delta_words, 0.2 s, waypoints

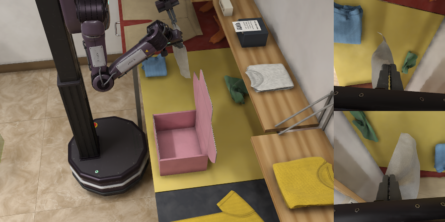R 53 1101 1384, 51 75 43, -86 48 18, 2. L 27 1100 1586, 36 90 -23, 92 -31 24, 3. Base. Camera 1397, -1 75 66, 100 1 0

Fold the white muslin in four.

R left 5 down 4 away 1 tipleft 1 close 2 L left 5 down 4 away 1 tipnear 1 ccw 7 tipleft 2 open 2 B500500500
